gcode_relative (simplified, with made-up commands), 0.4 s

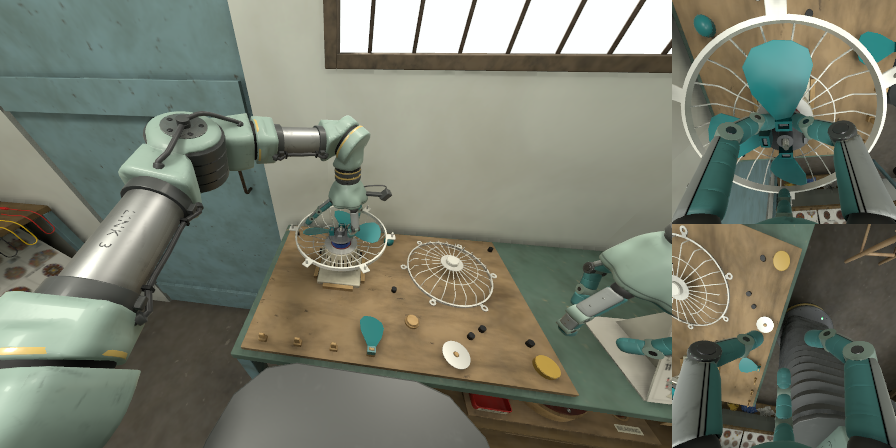R 306 -324 288, 0 0 -100, -98 21 0, 54, tips 0 -35 146, 31 18 146, -31 18 147. L 569 38 191, -2 -4 -100, -89 -45 4, 80, tips 0 17 146, 14 -10 147, -95 -55 130. Base. Camera 110 9 594, 76 10 -64, 13 -99 0

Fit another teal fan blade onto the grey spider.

T1 G91 G1 X0.0 Y0.0 Z0.0 A0.0 B0.0 C0.0 S54.9
T2 G91 G1 X-0.1 Y-0.3 Z-2.1 A0.0 B0.0 C0.0 S65.2
